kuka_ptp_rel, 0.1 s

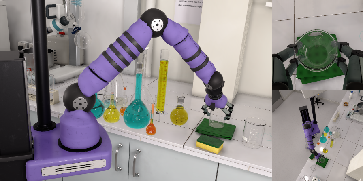R joints 7 37 1 99 65 30 -10, 692 44 88, 50 41 -77, 63 -77 0, 63, tips 19 -41 146, 18 38 147, -18 39 147, -18 -40 146. Torso joints 572. Camera -88 -985 601, 32 89 -33, 94 -33 5

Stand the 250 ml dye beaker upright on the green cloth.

GRIP(64.1)
SET_thumb({thumb_x -0.3, thumb_y -1.9, thumb_z 0.1})
SET_index({index_x 0.0, index_y 1.7, index_z 0.1})
SET_middle({middle_x 0.0, middle_y 1.6, middle_z 0.1})
SET_ring({ring_x 0.0, ring_y -1.7, ring_z 0.0})
